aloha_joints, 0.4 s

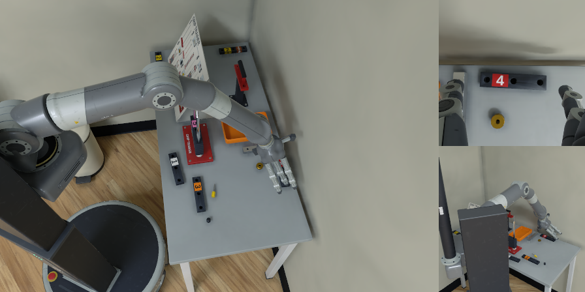R joints 52 74 -1 64 -11 18 98, 530 -647 815, 23 -39 -89, -85 -52 0, 152, tips 0 -92 176, 30 125 157, 0 91 178, -30 124 157. Torso joints 873. Base. Camera -211 -670 1981, 51 20 -84, 40 -92 3
[0.914, 1.291, -0.021, 1.117, -0.194, 0.313, 1.705, 1.00, 0.000, -0.092, 0.176, 0.030, 0.125, 0.157, 0.000, 0.091, 0.178, -0.030, 0.124, 0.157, 0.873, 0.000, 0.000, 0.000]

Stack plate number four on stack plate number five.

[0.912, 1.307, -0.037, 1.111, -0.173, 0.241, 1.735, 1.00, 0.000, -0.093, 0.176, 0.030, 0.125, 0.157, 0.000, 0.090, 0.179, -0.030, 0.124, 0.157, 0.874, 0.000, 0.000, 0.000]
